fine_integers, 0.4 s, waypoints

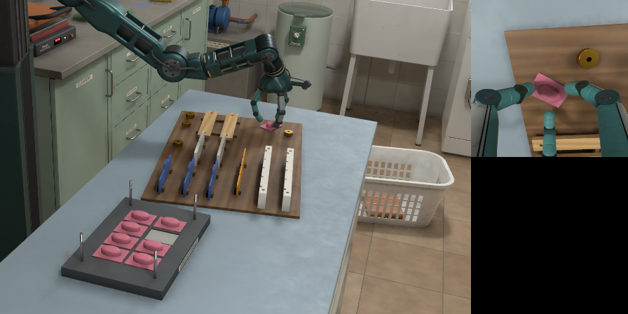R 658 -4 37, -1 0 -100, -67 -74 0, 51, tips 0 -33 152, 29 17 153, -29 17 153. Base. Camera 386 -1853 800, 8 90 -44, 100 -6 8
65790,-412,3688,29302,-11254,-78,5055,0,-3330,15214,2912,1681,15276,-2928,1690,15274,0,0,0

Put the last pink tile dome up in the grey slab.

65789,-512,2377,29328,-11211,-27,5063,0,-3339,15212,2916,1653,15282,-2893,1728,15279,28,0,-5
